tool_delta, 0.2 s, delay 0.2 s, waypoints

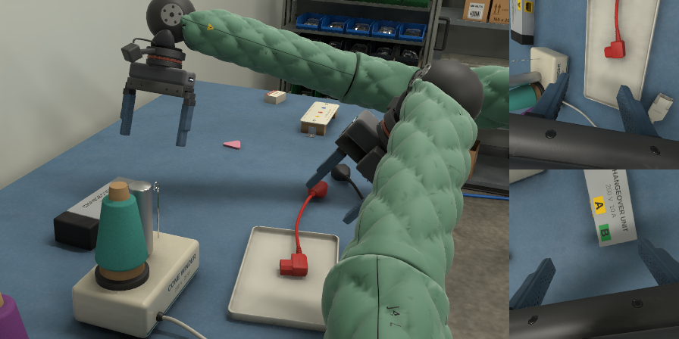R -163 388 1016, -12 94 -31, -93 0 37, 103. L 129 370 754, -54 81 25, 76 59 -28, 60. Camera 529, 2 40 91, 100 -5 0

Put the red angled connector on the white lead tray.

done
